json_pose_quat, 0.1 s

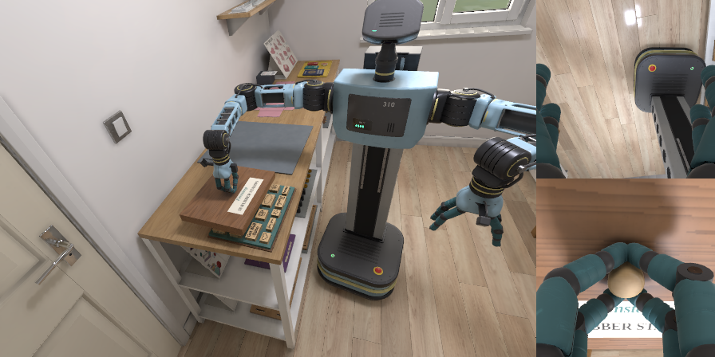R 441 -451 101, 1 -1 -100, -99 -15 0, 0, tips 19 -4 131, 19 6 131, -19 5 131, -19 -5 130. L 431 286 181, 0 0 -100, 0 -100 0, 112, tips 19 66 131, 19 -66 131, -19 -66 131, -19 66 131. Base. Camera 1023 110 777, -65 -42 -64, -45 88 -12
{"right": {"position": [0.441, -0.451, 0.101], "rotation": [0.002, 0.758, -0.652, 0.005], "gripper": 0.000, "thumb": [0.019, -0.004, 0.131], "index": [0.019, 0.006, 0.131], "middle": [-0.019, 0.005, 0.131], "ring": [-0.019, -0.005, 0.130]}, "left": {"position": [0.431, 0.286, 0.181], "rotation": [0.000, -1.000, 0.000, 0.001], "gripper": 0.112, "thumb": [0.019, 0.066, 0.131], "index": [0.019, -0.066, 0.131], "middle": [-0.019, -0.066, 0.131], "ring": [-0.019, 0.066, 0.131]}, "base": [0.000, 0.000, 0.000]}

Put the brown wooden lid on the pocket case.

{"right": {"position": [0.438, -0.393, 0.101], "rotation": [0.002, 0.754, -0.657, 0.000], "thumb": [0.019, 0.016, 0.119], "index": [0.019, -0.024, 0.111], "middle": [-0.019, -0.026, 0.110], "ring": [-0.019, 0.024, 0.111]}, "left": {"rotation": [-0.001, -1.000, 0.000, 0.001]}}
